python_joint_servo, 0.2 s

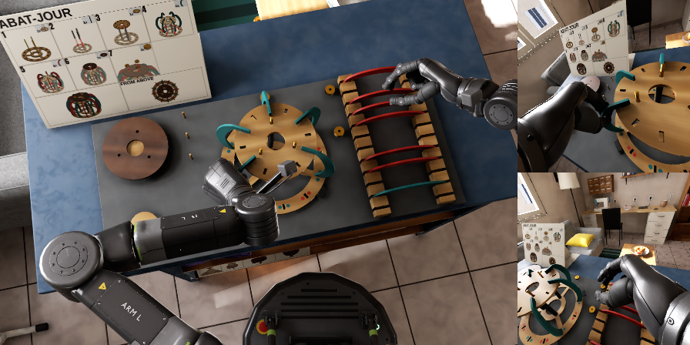R joints 82 46 -85 91 100 -31 34, 563 -78 238, -10 69 -71, 97 24 10, 16, tips 15 32 125, 24 63 126, 7 62 125, -10 41 66, -21 39 60. L joints 77 58 -90 136 35 -102 129, 408 249 159, 23 -10 -97, -65 -76 -8, 0, tips 15 -38 124, 24 -51 126, 6 -54 126, -10 -43 56, -22 -42 51. Torso joints 324. Base. Camera 138 190 1165, 27 1 -96, 0 -100 -1
right.servo_j([1.428, 0.807, -1.480, 1.587, 1.750, -0.534, 0.594])
right.gripper.move(0.016)
right.move_thumb(0.015, 0.032, 0.125)
right.move_index(0.024, 0.063, 0.126)
right.move_middle(0.007, 0.062, 0.125)
right.move_ring(-0.010, 0.041, 0.066)
right.move_little(-0.021, 0.039, 0.060)
left.servo_j([1.344, 1.011, -1.575, 2.366, 0.609, -1.779, 2.243])
left.gripper.move(0.000)
left.move_thumb(0.015, -0.038, 0.124)
left.move_index(0.024, -0.051, 0.126)
left.move_middle(0.006, -0.054, 0.126)
left.move_ring(-0.010, -0.043, 0.056)
left.move_little(-0.022, -0.042, 0.051)
torso.move(0.324)
base.move(0.000, 0.000, 0.000)

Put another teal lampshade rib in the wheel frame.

left.servo_j([1.341, 1.010, -1.577, 2.365, 0.605, -1.778, 2.245])
left.gripper.move(0.001)
left.move_thumb(0.015, -0.036, 0.124)
left.move_index(0.024, -0.053, 0.126)
left.move_middle(0.006, -0.055, 0.125)
left.move_little(-0.021, -0.041, 0.051)
